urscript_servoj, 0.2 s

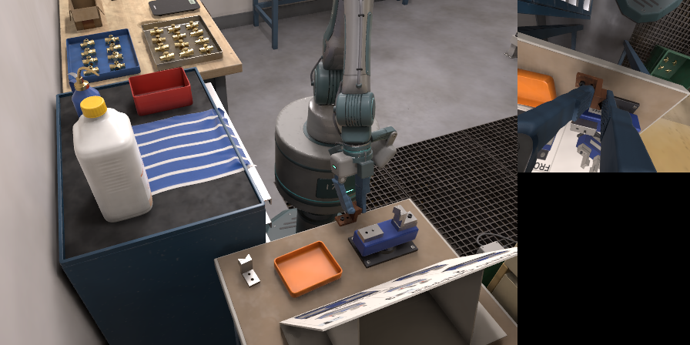R joints 13 2 140 20 20 -41, 421 -61 64, 33 4 -94, -16 99 -1, 17. Torso joints 104. Base. Camera 1045 -416 841, -71 12 -69, 19 98 -2
servoj([0.2288, 0.0390, 2.4517, 0.3568, 0.3458, -0.7086])
rq_move(206)
set_torso([0.104])
set_base([0.000, 0.000, 0.0000])

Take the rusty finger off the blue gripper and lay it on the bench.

servoj([0.2306, 0.0391, 2.4502, 0.3549, 0.3479, -0.7099])
rq_move(255)
